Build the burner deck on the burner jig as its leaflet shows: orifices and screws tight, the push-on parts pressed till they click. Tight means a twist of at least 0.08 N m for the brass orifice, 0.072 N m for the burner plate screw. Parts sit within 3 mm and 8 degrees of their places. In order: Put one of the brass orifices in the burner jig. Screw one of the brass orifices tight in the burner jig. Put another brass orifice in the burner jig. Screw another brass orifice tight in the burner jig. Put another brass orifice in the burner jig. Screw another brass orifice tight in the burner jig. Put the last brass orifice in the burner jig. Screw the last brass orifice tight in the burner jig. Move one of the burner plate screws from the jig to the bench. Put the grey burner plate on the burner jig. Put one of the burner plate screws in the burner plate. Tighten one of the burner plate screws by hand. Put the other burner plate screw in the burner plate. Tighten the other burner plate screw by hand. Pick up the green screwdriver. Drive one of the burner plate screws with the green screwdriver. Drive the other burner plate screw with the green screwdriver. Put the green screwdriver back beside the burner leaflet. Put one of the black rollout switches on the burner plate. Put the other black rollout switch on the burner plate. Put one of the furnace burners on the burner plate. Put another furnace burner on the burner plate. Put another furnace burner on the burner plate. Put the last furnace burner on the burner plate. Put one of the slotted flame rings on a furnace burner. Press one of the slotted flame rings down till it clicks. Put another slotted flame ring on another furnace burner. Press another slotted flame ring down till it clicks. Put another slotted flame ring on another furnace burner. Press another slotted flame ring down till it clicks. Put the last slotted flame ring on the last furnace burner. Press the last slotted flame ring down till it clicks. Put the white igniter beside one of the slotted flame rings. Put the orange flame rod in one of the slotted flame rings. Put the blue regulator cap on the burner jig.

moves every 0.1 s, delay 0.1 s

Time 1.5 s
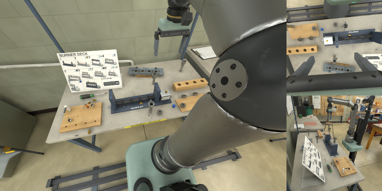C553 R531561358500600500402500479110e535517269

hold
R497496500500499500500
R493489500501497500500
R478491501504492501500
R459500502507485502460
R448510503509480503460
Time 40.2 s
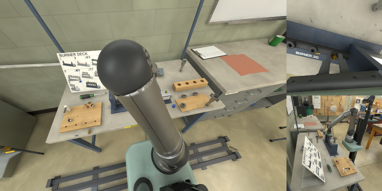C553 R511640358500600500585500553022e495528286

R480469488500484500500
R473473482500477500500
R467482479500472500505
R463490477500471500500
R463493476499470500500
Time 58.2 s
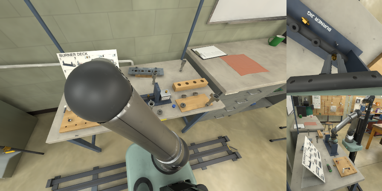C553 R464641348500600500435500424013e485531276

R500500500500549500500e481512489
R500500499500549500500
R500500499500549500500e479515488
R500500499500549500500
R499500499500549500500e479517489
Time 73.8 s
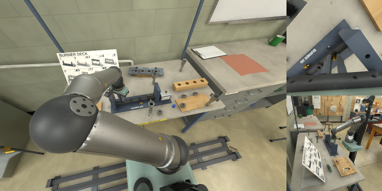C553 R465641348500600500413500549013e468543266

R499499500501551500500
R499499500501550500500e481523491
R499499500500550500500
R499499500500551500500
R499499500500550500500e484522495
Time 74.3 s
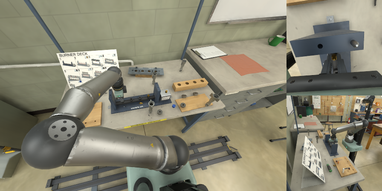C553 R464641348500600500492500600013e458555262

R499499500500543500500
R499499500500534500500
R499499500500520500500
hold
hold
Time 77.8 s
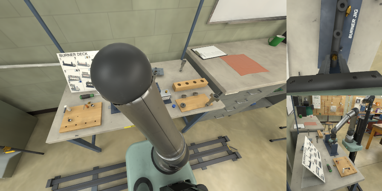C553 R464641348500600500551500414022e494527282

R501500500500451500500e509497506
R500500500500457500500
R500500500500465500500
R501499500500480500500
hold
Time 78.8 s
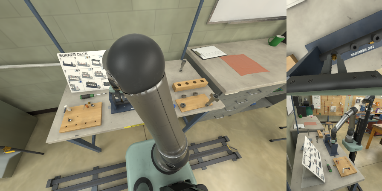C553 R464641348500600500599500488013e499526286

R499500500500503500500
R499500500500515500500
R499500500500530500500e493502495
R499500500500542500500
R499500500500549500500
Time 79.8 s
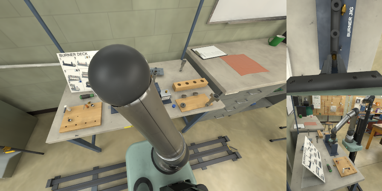C553 R464641348500600500524500403013e492528281

R499500500500553500500
R499500500500553500500e482508488
R499500500500553500500
R499500500500552500500e480511488
R499500500500552500500
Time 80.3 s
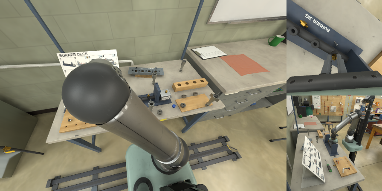C553 R465641348500600500429500429013e483532275

R499500500500553500500e479515487
R499500500500553500500
R499500500500552500500e477517488
R499500500500552500500
R499500500500553500500
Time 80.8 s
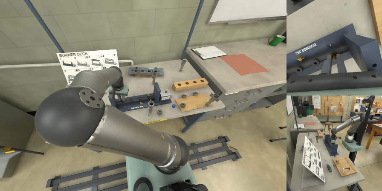C553 R464641348500600500403500522013e471540268

R500500500500553500500e478522489
R500500500500552500500
R500500500500551500500
R499500500500545500500e483522493
R499500500500536499500
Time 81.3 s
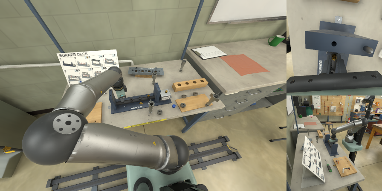C553 R464641348499600500467500594013e460551263

R500500500500521500500
hold
R500500500500502500500
hold
hold
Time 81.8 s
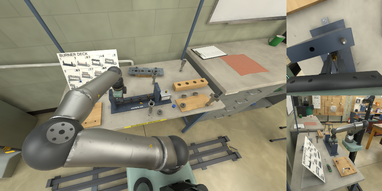C553 R464641348500600500500500600014e457556261

R500500500500501500510
R500500500500501500508
hold
hold
hold
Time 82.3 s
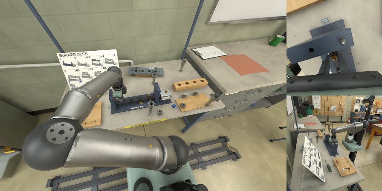C553 R464641348500600500501500600022e457556261

hold
R501491500
R500479500500499500500
R498464501500496500500
R496453501500492500500e514484493
R491450501500483500500e516482495
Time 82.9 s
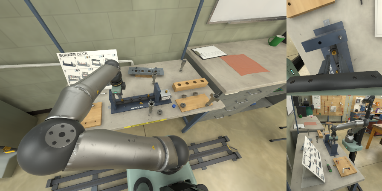C553 R464629348500600500497500600022e460552260

R486455502500473500500
R484465503500469500500
R484476503500468500500
R483484502500468500500
R483489502500468500500e509491507
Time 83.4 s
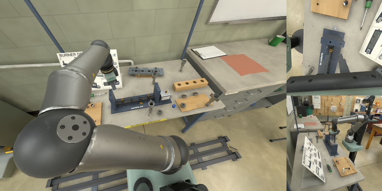C553 R456609349500600500446500584022e470542260

R483493502500469500500e507494508
R484495503500469500500e507494509
R484496503500468500500
R483499502500468500500
R483501502500469500500
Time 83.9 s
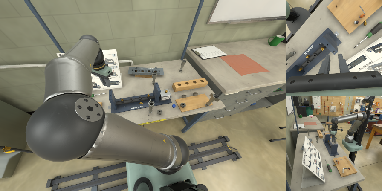C553 R447606350500600500407500537022e474538264

R484502502500469500500
R484502503500468501500e501500509
R484503503500468501500
R483506502500469500500
R483506502500469500500
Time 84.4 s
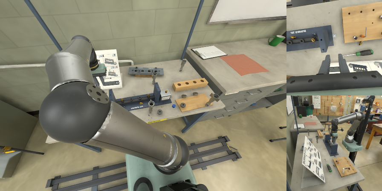C553 R437607351500600500403500477022e476537270

R484507502500468500500
R484508502500468500500e496503509
R484509502500468500500e494505508
R483510502500469500500e496505509
R483509503500469501500e496505510
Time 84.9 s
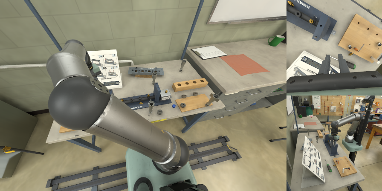C553 R428612352500600500434500425022e474539275

R484510502500468501500
R484512502500468500500
R484513502500469500500
R483514502500468500500
R483514502501468501500e493509509
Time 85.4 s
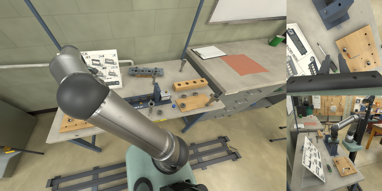C553 R419619354500600499490499401022e471542282

R483515502500469501500e492510508
R483516502500468500500
R484518503500468500500
R483519501500469501500
R483521501500469501500
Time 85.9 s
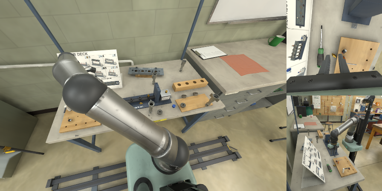C553 R409628355500600499550499413022e467548288

R484523501501468500500
R484527501501469500500e489516509
R484529500500472500500e489518509
R489528500500481500500e492515507
R494521500500490501500e495509504
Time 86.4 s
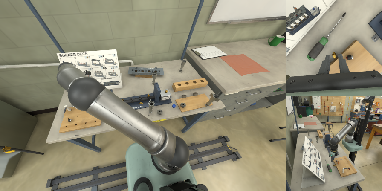C553 R401642355501600500588499453022e462556294

R497512499500495501500
hold
hold
hold
R500505498500501500500
R499512496
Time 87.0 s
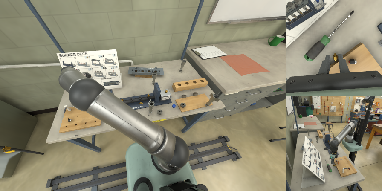C553 R400647355500600500591500459022e461558295

R498519494500501500500
R498523493
R498520494500501500500
R498513496
R500506498
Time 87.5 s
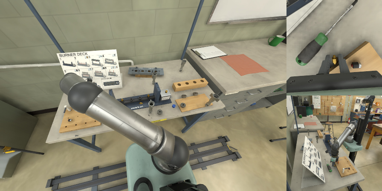C553 R399656352500600500591500458022e459561294

hold
hold
R500499500500500500478
hold
R500500500
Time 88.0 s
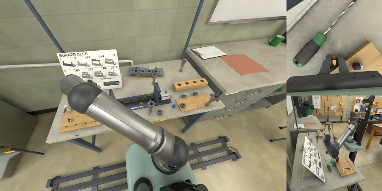C553 R399658351500600500590500457015e458562294

hold
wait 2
R501492502
R503481504
R508468501500502500500e509484493
R515461495500504500500e514475486
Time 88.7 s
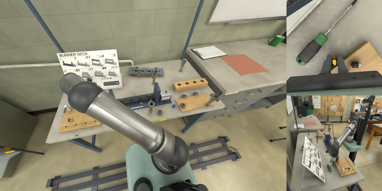C553 R399654352500600500590500457015e460560294

R527462483500507500500
R538469473500510499500
R544478466500512499500
R546487464500514499500
R548494463499514499500e536469472
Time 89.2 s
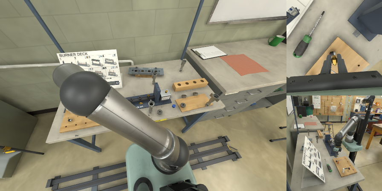C553 R416636342499600501583501444015e474540282

R548500462499514499500e537473474
R547507462500514499500e537476479
R546514463500513499500e535481484
R541525466500512500500e524488489
R533534472500510499500e508496494
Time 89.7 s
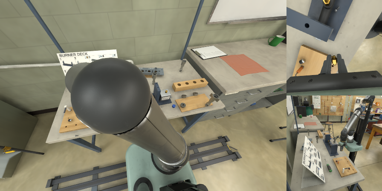C553 R442638321499600500565501424015e494526270

R520537484500506499500e490505499
R508536494e479510503
R502527499
R500516500
R500507499
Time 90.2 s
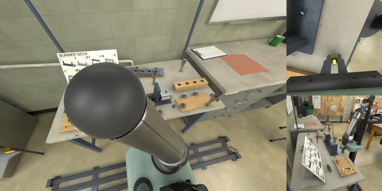C553 R452656313500600500557500418015e490528269

hold
hold
hold
R500500500500500500514
hold
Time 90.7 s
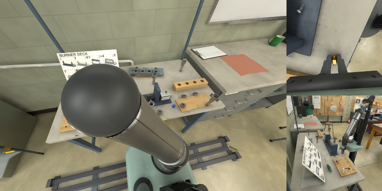C553 R452658313500600500557500418015e489528270

hold
hold
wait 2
R500492500
R500485500500500499500
R500483500504500493500
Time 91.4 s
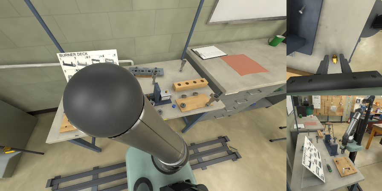C553 R452655313500600501557500418029e490528270

R499485500510500485500
R499488499514500480500e476514463
R499490500516500477497e468522459
R498492500517500476500e465529460
R499493500517500476500e464534462
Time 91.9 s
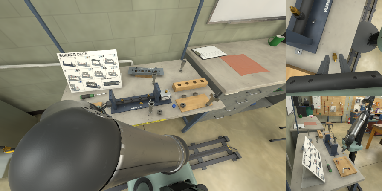C553 R451648313532592522557500418026e483532255

R499494499516500477500
R498495498514500479500e471533477
R499498499511500484500e479524489
R499501500507500490500
R500502500
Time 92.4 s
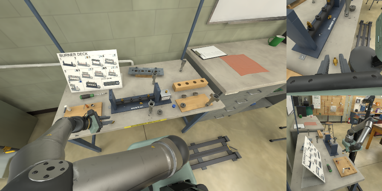C553 R451646313561566543557500418026e468549240

hold
hold
hold
R500505500
R500511500500499500500
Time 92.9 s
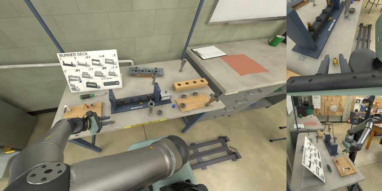C553 R451646313562565544557500418026e466551239

R500518500
R501521499500499499500
R501517500
R500511500500499500500
R500506500
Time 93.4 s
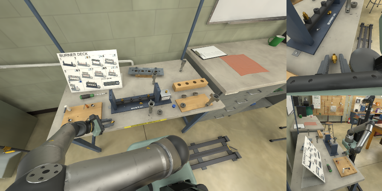C553 R451655312562564545559500419026e462556239

hold
hold
R500500500500500500474
hold
hold
hold
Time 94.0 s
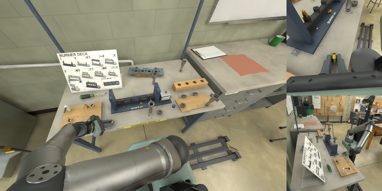C553 R451656312562564545559500419015e461557239

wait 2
R500491500
R501481501499500502500
R505469507496500507500
R510460514491499512500
R516462521486498518500e554446534
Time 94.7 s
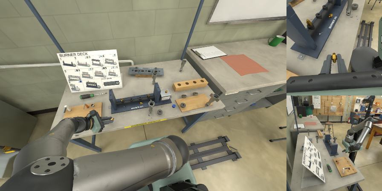C553 R452646314557570542559500420015e467549242

R520469525483498522500e562449542
R520476527482499524500e565457546
R520480527482499524500e563468544
R519484526482498524500e554479537
R519487525481498524500
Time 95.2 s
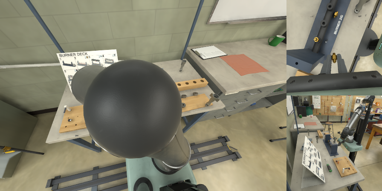C553 R463631328519597515562500422015e500523264

R520489525481498523500
R520491526481498523500
R519495525480497524500
R519499526480497524500
R519508525482498523500
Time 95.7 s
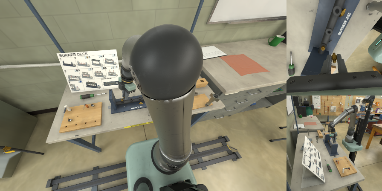C553 R474626343475594477565499424015e510521281

R517516523484499520500e474528558
R511519515489499513500
R505518507495499506500
R502510501
R501504500
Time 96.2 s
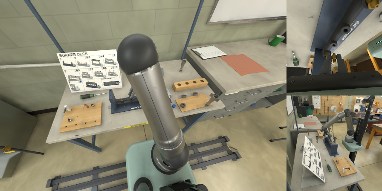C553 R480634351453577457567500426015e499533305

hold
hold
R499506500
R499511500
R500513500
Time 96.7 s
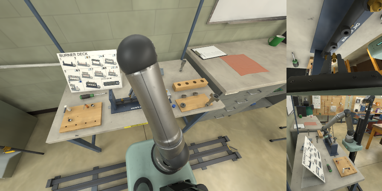C553 R480636351453578458567500426015e498533306

R500512500
R500510500
R500507500
hold
hold
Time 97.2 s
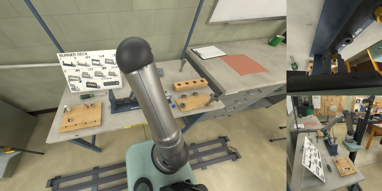C553 R480641351453578458567500426015e497536309

R498502500500500500511
hold
hold
hold
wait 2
R500499500503497498500
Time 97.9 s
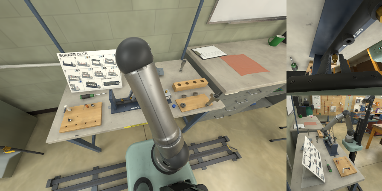C553 R480642351453578457567500426026e496536309

R500499500506494494500
R500499499511489490500e492493479
R500500500515484486500
R500501499518482485500
R500501500521482486500
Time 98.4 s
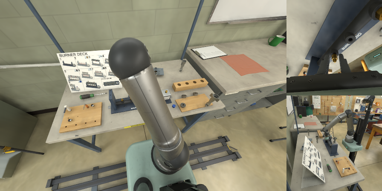C553 R480642351472589465579500438026e494533301

R500501500521482488500
R500502500520483490500
R500502501516487493500
R499501500510491496500
R500500500505496498500
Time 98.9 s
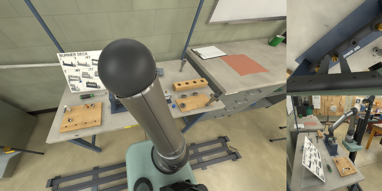C553 R480642351498600496594501466026e496527285

hold
R500500500
hold
hold
R500501500500503500500e495502498
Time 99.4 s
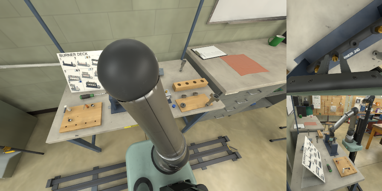C553 R480643351500600500595500469026e496526283

R501501500500505500500
R501501500500506500500
R501501500500506500500
hold
R500500500500501500500
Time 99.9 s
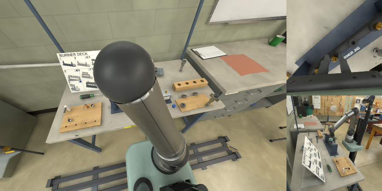C553 R480643351500600500592500461026e495527282

hold
R500500500500500500474
hold
hold
hold
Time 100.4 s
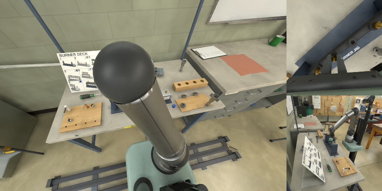C553 R480643351500600500592500460013e495527282

R500500500500508500500
R500500500500522500500
R500500500500534500500e487505494
R500500500500544500500
R500500500500549500500e480509491
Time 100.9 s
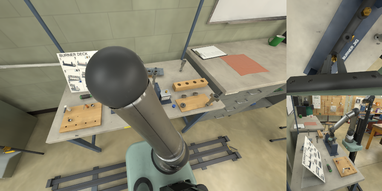C553 R480643351500600500569500428013e492528281

R500500500499550500500
R500500500500550500500e478512491
R500500500500551500500
R500500500500551500500e475516491
R500500500500550500500
